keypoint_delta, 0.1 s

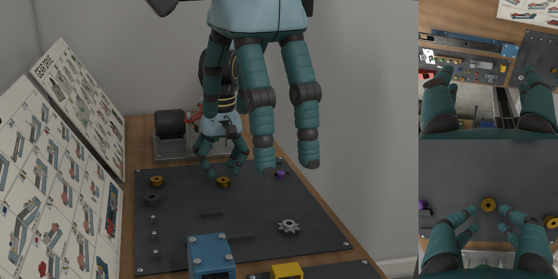R 19 397 780, 0 100 0, -97 0 -24, 35, tips 18 -26 131, 19 25 131, -19 26 131, -19 -25 131. L 36 130 337, 0 100 0, -31 0 95, 112, tips 19 66 131, 19 -66 131, -19 -66 131, -19 66 131. Base. Camera 1286, -1 39 92, 100 2 0

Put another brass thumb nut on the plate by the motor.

R498509499495499504507499497t500500501i500500500m500500500r500500500 L500500500 B500500500
